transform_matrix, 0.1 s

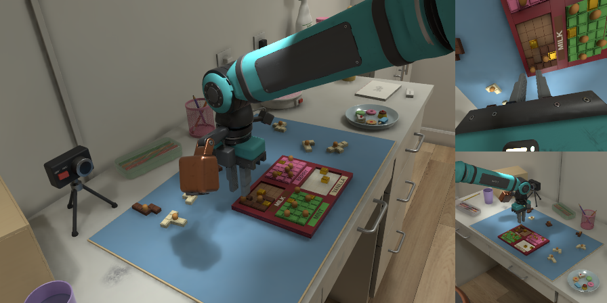R 690 -62 61, 0 0 -100, -100 -4 0, 20. Camera 261 430 527, 59 -64 -50, -77 -64 -9
matrix: 0.041 -0.999 0.000 0.690 -0.999 -0.041 0.002 -0.062 -0.002 0.000 -1.000 0.061; gripper: 0.020

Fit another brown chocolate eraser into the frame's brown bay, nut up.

matrix: 0.308 -0.952 -0.002 0.724 -0.952 -0.308 0.002 -0.034 -0.003 0.001 -1.000 0.070
